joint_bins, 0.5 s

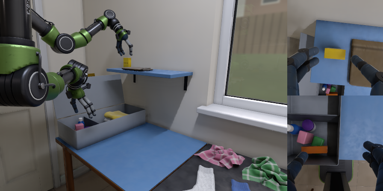R joints -39 -15 113 25 -65 113, 364 25 185, 30 -1 -96, 10 -99 4, 109, tips 0 -64 145, 12 63 147, -12 63 146. L joints -3 44 82 39 -100 101, 748 116 480, 36 1 -93, -1 -100 -1, 63, tips 0 41 146, 12 -39 147, -12 -39 147. Torso joints 803. Base. Camera -89 -759 467, 74 64 -22, 66 -76 1

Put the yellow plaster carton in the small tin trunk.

207 104 145 164 100 42 222 128 128 128 128 128 128 128 128 128 128 115 135 126 145 114 128 128 128 128 128 128 128 128 128 128 128 128 128 128
